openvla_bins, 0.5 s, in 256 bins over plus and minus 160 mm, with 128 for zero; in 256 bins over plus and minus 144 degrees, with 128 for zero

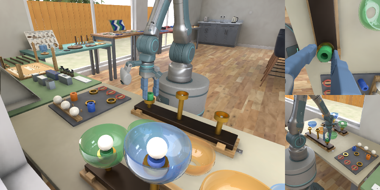R 17 7 834, -2 90 44, -86 20 -46, 46. Base. Camera 484, 1 -90 -44

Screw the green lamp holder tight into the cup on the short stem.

143 131 121 129 79 105 131 128 128 128
